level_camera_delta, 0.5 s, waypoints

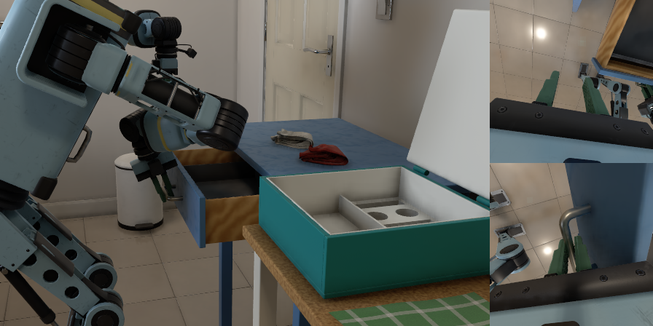R -202 517 1462, 32 94 8, 90 -33 28, 12. L -238 306 1797, -1 100 -1, 29 0 -96, 40. Base. Camera 559, 0 28 96, 100 -1 0

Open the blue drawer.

R457502490497502518488 L500500500 B500500500
